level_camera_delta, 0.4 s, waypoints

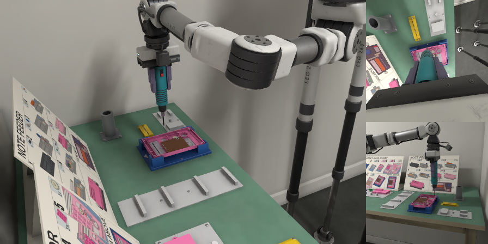R -83 390 925, -1 100 1, 91 0 41, 35. Base. Camera 581, -2 48 88, 100 5 0

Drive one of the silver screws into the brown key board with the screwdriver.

R549510471500500499490 B500500500
